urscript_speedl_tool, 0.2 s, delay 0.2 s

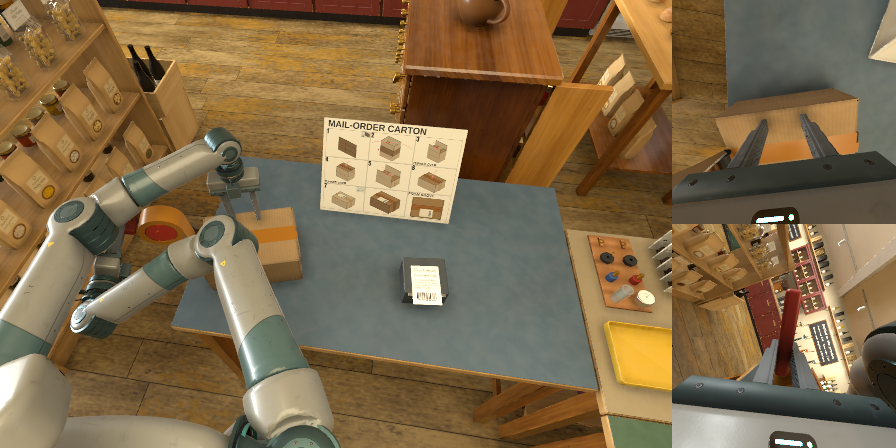R -556 786 551, -11 1 99, 44 -90 6, 22. L -278 901 648, 1 100 -8, 99 0 14, 60. Base. Camera 1029, -1 82 57, 100 2 0

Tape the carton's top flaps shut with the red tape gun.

speedl(in_tool([-0.018, -0.037, 0.003, -0.02, -0.01, -0.03]), a=5) # right
rq_move(255) # right
speedl(in_tool([0.000, 0.000, 0.000, 0.00, 0.00, 0.00]), a=5) # left
rq_move(135) # left
set_base([0.000, 0.000, 0.00])
